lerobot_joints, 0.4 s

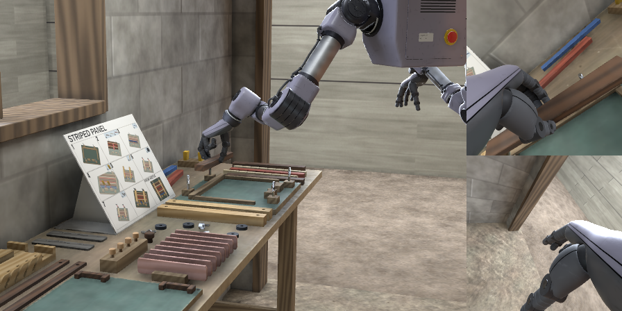R joints 6 20 122 17 -90 11, 480 -339 237, 0 0 -100, 100 0 0, 96, tips 15 -12 123, 26 105 124, 5 106 125, -16 106 122, -40 102 103. L joints -22 40 111 1 -71 70, 360 512 117, -2 2 -100, -65 -76 0, 26, tips 14 -27 124, 22 -67 125, 5 -68 125, -12 -42 56, -28 -39 52. Torso joints 582. Base. Camera -1778 1347 597, 90 -38 -20, -39 -92 1
{"right_j1.pos": 6.0, "right_j2.pos": 20.1, "right_j3.pos": 122.2, "right_j4.pos": 17.2, "right_j5.pos": -89.6, "right_j6.pos": 10.6, "right_grip.pos": 100, "right_thumb_x.pos": 15.0, "right_thumb_y.pos": -12.1, "right_thumb_z.pos": 123.1, "right_index_x.pos": 25.9, "right_index_y.pos": 105.5, "right_index_z.pos": 124.4, "right_middle_x.pos": 5.0, "right_middle_y.pos": 106.4, "right_middle_z.pos": 125.3, "right_ring_x.pos": -16.1, "right_ring_y.pos": 106.2, "right_ring_z.pos": 121.7, "right_little_x.pos": -39.7, "right_little_y.pos": 102.0, "right_little_z.pos": 103.2, "left_j1.pos": -22.0, "left_j2.pos": 39.6, "left_j3.pos": 111.3, "left_j4.pos": 0.9, "left_j5.pos": -71.2, "left_j6.pos": 69.7, "left_grip.pos": 27, "left_thumb_x.pos": 13.9, "left_thumb_y.pos": -26.7, "left_thumb_z.pos": 124.1, "left_index_x.pos": 22.3, "left_index_y.pos": -67.3, "left_index_z.pos": 125.3, "left_middle_x.pos": 5.0, "left_middle_y.pos": -67.7, "left_middle_z.pos": 124.7, "left_ring_x.pos": -11.7, "left_ring_y.pos": -41.9, "left_ring_z.pos": 56.4, "left_little_x.pos": -27.5, "left_little_y.pos": -39.2, "left_little_z.pos": 51.9, "t1.pos": 582.3, "forward.pos": 0.0, "left.pos": 0.0, "turn_left.pos": 0.0}

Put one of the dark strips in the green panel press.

{"right_j1.pos": 6.0, "right_j2.pos": 19.8, "right_j3.pos": 122.2, "right_j4.pos": 16.9, "right_j5.pos": -89.7, "right_j6.pos": 10.4, "right_grip.pos": 100, "right_thumb_x.pos": 15.0, "right_thumb_y.pos": -12.0, "right_thumb_z.pos": 123.1, "right_index_x.pos": 25.9, "right_index_y.pos": 105.4, "right_index_z.pos": 124.4, "right_middle_x.pos": 5.0, "right_middle_y.pos": 106.3, "right_middle_z.pos": 125.3, "right_ring_x.pos": -16.1, "right_ring_y.pos": 106.2, "right_ring_z.pos": 121.8, "right_little_x.pos": -39.7, "right_little_y.pos": 102.0, "right_little_z.pos": 103.2, "left_j1.pos": -27.6, "left_j2.pos": 35.0, "left_j3.pos": 109.1, "left_j4.pos": -5.4, "left_j5.pos": -65.2, "left_j6.pos": 71.8, "left_grip.pos": 12, "left_thumb_x.pos": 18.6, "left_thumb_y.pos": -61.0, "left_thumb_z.pos": 109.4, "left_index_x.pos": 20.3, "left_index_y.pos": -47.5, "left_index_z.pos": 118.5, "left_middle_x.pos": 5.0, "left_middle_y.pos": -50.9, "left_middle_z.pos": 117.8, "left_ring_x.pos": -11.7, "left_ring_y.pos": -42.9, "left_ring_z.pos": 55.4, "left_little_x.pos": -27.5, "left_little_y.pos": -40.2, "left_little_z.pos": 50.9, "t1.pos": 582.3, "forward.pos": 0.0, "left.pos": 0.0, "turn_left.pos": 0.0}
